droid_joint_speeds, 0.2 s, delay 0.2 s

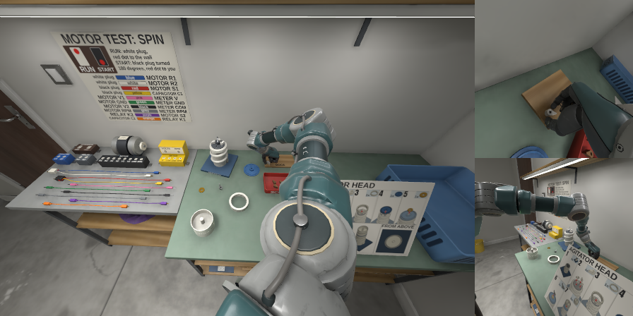R joints 68 78 -113 65 68 -67 129, 312 -692 25, -1 0 -100, -59 -81 1, 10, tips 15 29 124, 15 65 125, 7 43 74, -9 40 66, -22 39 60. Torso joints 769. Base. Head -55 45. Camera 99 -74 693, 40 -57 -71, -82 -57 0

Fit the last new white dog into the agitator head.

[0.00, 0.00, 0.00, 0.00, 0.00, 0.00, 0.00, 0.97, 0.000, 0.017, 0.000, 0.000, -0.018, 0.000, 0.000, 0.000, 0.000, 0.000, 0.000, 0.000, 0.000, 0.000, 0.000, 0.000, 0.000, 0.000, 0.00, 0.00, 0.00]
